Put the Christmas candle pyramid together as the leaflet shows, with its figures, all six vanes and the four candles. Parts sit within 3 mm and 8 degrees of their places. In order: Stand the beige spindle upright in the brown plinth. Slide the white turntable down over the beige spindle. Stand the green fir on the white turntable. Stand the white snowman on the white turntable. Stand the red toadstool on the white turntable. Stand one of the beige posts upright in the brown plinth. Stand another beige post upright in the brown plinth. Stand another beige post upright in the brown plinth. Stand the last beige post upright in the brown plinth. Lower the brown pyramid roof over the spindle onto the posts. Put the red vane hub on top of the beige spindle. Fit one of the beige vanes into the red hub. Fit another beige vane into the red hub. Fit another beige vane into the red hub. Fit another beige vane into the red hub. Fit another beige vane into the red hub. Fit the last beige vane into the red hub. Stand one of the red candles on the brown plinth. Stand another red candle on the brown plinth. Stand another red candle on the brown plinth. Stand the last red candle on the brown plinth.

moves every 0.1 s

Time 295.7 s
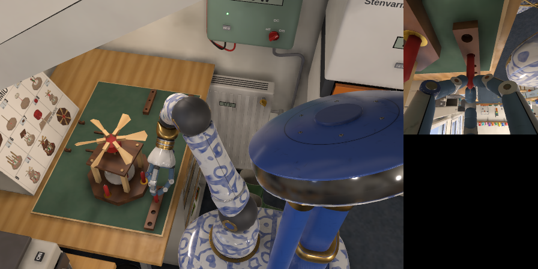C550 R462795436481576437572468439009t500486646i511506646m490506646e494689423

hold
hold
Rm507496496
hold
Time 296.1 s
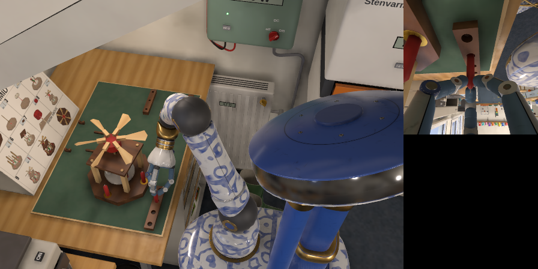C550 R462795436481576437572468439009t500487646i511506646m490506646e494689423

hold
hold
hold
hold
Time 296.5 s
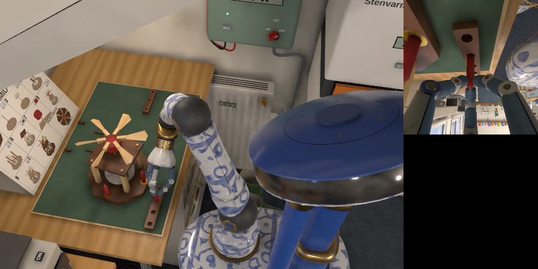C550 R462795436481576437572468439009t500487646i511506646m490506646e494689423

hold
R500497500
R500494500
R500493500
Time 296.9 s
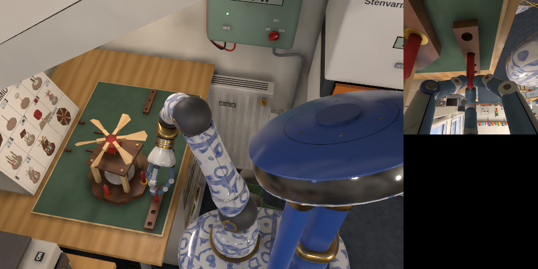C550 R462794436481576438572468439009t500487646i511506646m490506646e495688423

R500493500
R500493500
R502492501
R507488505500501500500
